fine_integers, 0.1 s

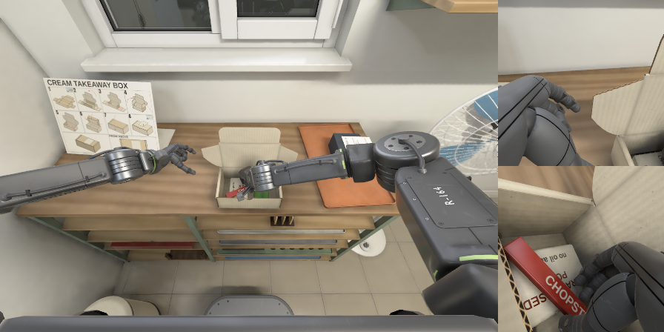R 508 5 806, 3 -6 -100, 87 49 0, 29, tips 12 17 105, 17 65 105, 3 54 106, -11 55 102, -23 58 91. L 519 178 933, 11 -66 -74, -99 -16 0, 48, tips 13 2 104, 12 -81 105, 5 -37 63, -8 -34 55, -18 -32 50. Base. Head 0 52. Camera 130 1 1403, 62 0 -78, 0 -100 0
50771,520,80564,15495,26637,-581,2938,1207,1717,10472,1722,6458,10512,342,5373,10598,-1075,5550,10203,-2286,5755,9149,51947,17796,93251,19531,-16652,7534,4836,1257,220,10401,1244,-8073,10496,536,-3678,6274,-806,-3366,5524,-1820,-3241,4971,0,0,0,-12,8992

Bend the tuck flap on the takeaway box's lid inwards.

50772,523,80565,15495,26637,-582,3362,1215,1467,10472,1720,6656,10511,344,5596,10600,-1073,5742,10202,-2285,5914,9149,51953,17805,93249,19533,-16655,7537,4786,1292,265,10405,1240,-8078,10493,537,-3679,6284,-806,-3366,5532,-1793,-3247,4908,-10,11,0,-18,8986
